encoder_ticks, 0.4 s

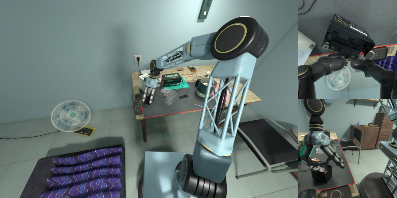R joints 17 35 43 105 -10 46 -153, 667 243 859, -4 27 -96, -100 0 5, 11, tips 0 -18 158, 30 119 162, 0 16 160, -30 123 158. Torso joints 348. Base. Head 2 48. Camera 19 206 1498, 67 2 -74, 3 -100 0
2240,2447,2536,3239,1932,2566,311,11,0,-18,158,30,119,162,0,16,160,-30,123,158,348,0,0,2048,2070,2595

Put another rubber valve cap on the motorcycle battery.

2313,2478,2595,3254,1969,2535,259,11,0,-18,158,30,124,157,0,16,160,-30,126,156,347,0,0,2048,2071,2595
